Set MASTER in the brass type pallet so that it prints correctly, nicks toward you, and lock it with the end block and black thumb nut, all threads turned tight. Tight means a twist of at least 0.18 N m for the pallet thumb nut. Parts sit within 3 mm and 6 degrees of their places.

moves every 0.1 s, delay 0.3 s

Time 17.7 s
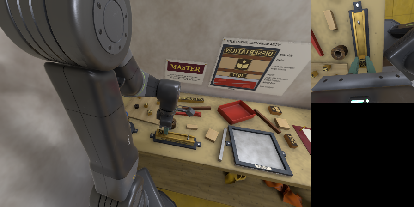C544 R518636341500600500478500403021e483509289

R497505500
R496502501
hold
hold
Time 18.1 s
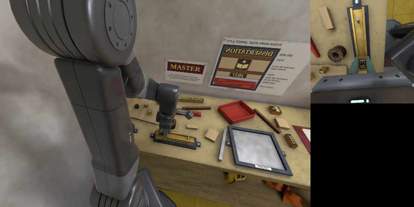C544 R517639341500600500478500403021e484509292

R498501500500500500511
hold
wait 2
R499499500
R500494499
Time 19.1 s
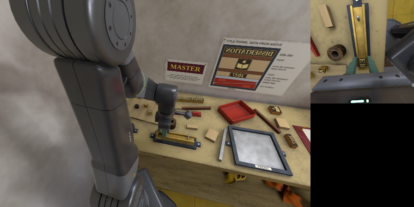C544 R516638342500600500478500402032e483509291

R496494535500474500500
R494499549500463500500
R494501558500453500500
R494505561500448500500
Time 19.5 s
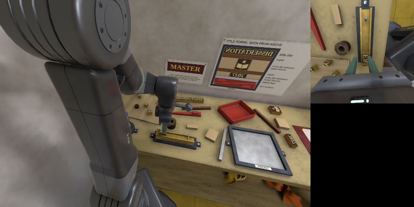C544 R516632349500600500495500400032e483509293

R493508562500446500500
R493510561500447501500
R494511559501450501500
R495511550501459500500
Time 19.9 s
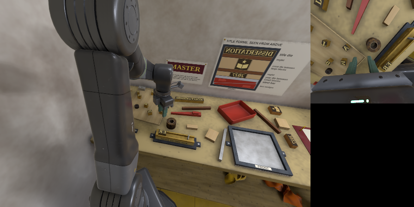C544 R513634374500600500563499422032e485515314

R495510539501470500500
R497507524501482500500
R499504511501491500500
hold
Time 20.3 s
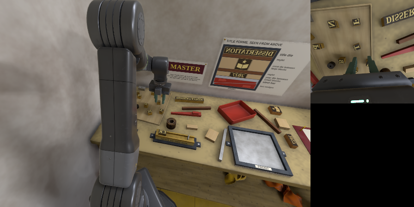C544 R511638396500600499597500475032e485522328

R499500500
hold
hold
hold
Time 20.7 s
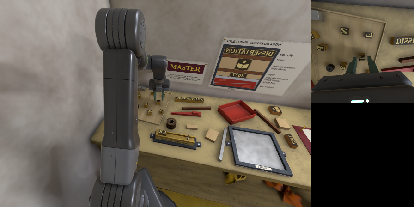C544 R510640403500600500600500493032e485526334

hold
hold
R500499498
R500499497
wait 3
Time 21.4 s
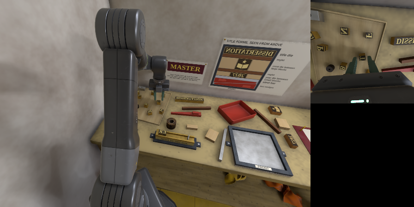C544 R510641403500600500600500492032e485526334

R499505499
R499510499
R500510499
R500506499
hold
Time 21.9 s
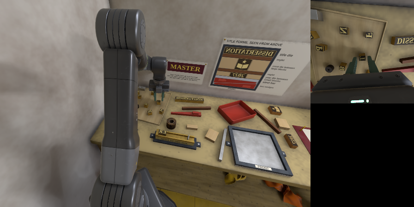C544 R510642403500600500600500492032e485526334

hold
R499499499500500500468
hold
hold
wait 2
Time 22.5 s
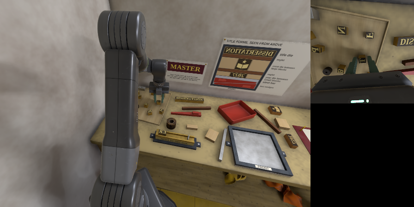C544 R510645403500600500600500492032e486527336

hold
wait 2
R500493498
R500487498
R500479497501502500500
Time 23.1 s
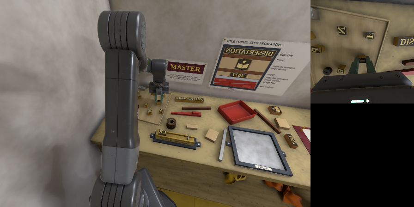C544 R510645403500600500600500492021e486527336

R501474494500505500500
R502472485500512500500
R504475475500520500500
R507481462500530500500
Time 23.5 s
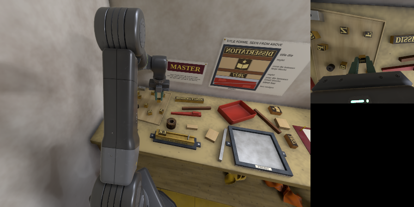C544 R511637402500600500599500489021e485524331

R509489451500538500500
R510494444500542500500
R510497439499543500500
R511499438499544500500
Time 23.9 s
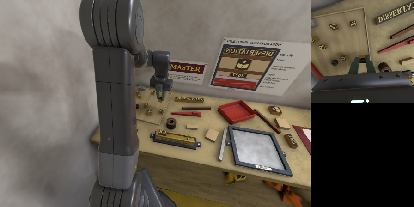C544 R513629390500600501589500454021e485518321

R511500439500544500500
R510501443500542500500
R509503449499540500500
R507505460499533500500
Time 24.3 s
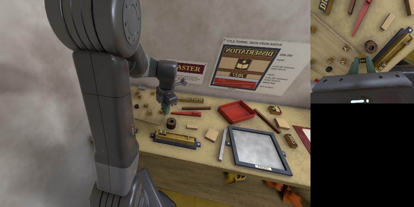C544 R518629360500600501534501406021e484510298

R504506472499524499500
R502505484499514499500
R501503493500506500500
R500501498500502500500
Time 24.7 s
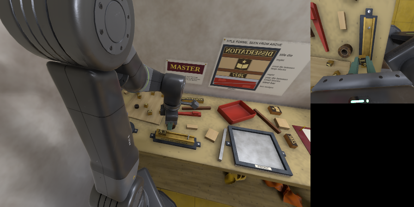C544 R522631342500600500484500401021e483508288

R500500499
R500500500500500500500
R499500500
hold
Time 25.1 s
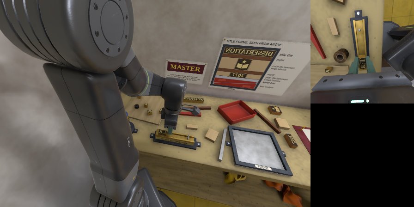C544 R522632340500600500478500402021e483508287

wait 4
R500500501
hold
hold
R499499499
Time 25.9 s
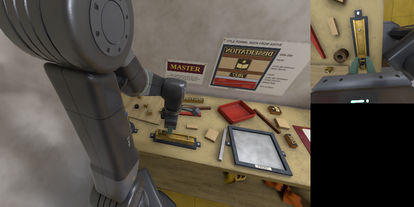C544 R522632340500600500478500402021e483508288

hold
R499502500
R498506500
R497509500
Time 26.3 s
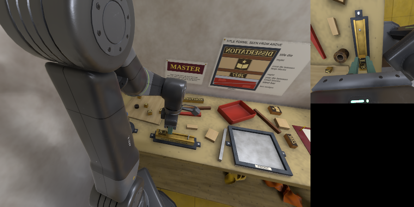C544 R522632340500600500478500402021e483508288

R498510500
R499509500
R499508500
R498506500
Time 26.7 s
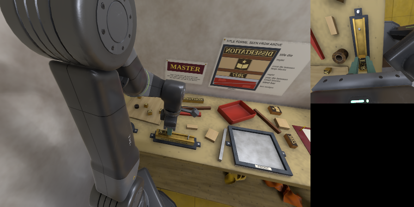C544 R521635340500600500478500402021e484509290

R496503500
R496501500
hold
hold
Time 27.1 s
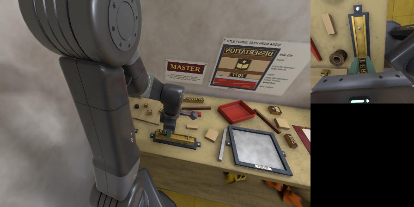C544 R521639341500600500478500402021e485509293

R498501500500500500510
R498501500500500500508
hold
R499500500
R500497499
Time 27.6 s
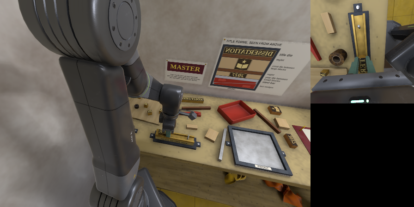C544 R520639341501600500478500402023e485509293

R500492499
R499487501
R498484503
R494486510500499500500
